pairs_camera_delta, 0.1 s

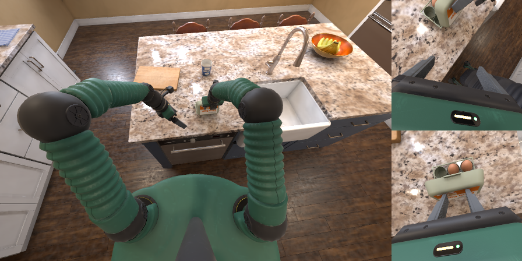R 85 -147 873, -5 10 99, 99 -12 6, 46. L -92 -64 759, 40 31 86, 51 70 -50, 110. Base. Camera 1750, 0 -47 -89

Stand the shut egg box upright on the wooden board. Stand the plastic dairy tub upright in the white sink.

R: position x=-5 y=-31 z=+21 rotation rx=+0.2 ry=-0.1 rz=+0.0 | L: position x=+19 y=+13 z=+6 rotation rx=+2.9 ry=+6.9 rz=+6.6
